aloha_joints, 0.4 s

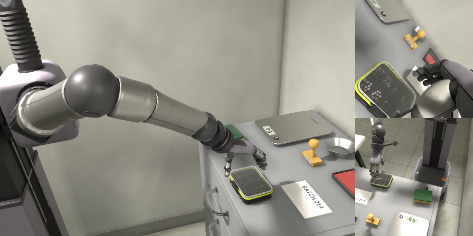R joints 134 46 19 106 58 22 -104, 556 -233 85, 8 0 -100, 99 7 8, 81, tips 13 -8 104, 18 86 105, 3 87 105, -11 87 102. Torso joints 715. Camera 295 -881 644, 13 86 -49, 97 -20 -10
[2.343, 0.799, 0.325, 1.847, 1.019, 0.387, -1.813, 1.00, 0.013, -0.008, 0.104, 0.018, 0.086, 0.105, 0.003, 0.087, 0.105, -0.011, 0.087, 0.102, 0.715]

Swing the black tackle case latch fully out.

[2.213, 0.733, 0.356, 1.754, 1.034, 0.358, -1.781, 0.68, 0.013, 0.012, 0.105, 0.018, 0.072, 0.106, 0.003, 0.075, 0.105, -0.010, 0.072, 0.102, 0.715]
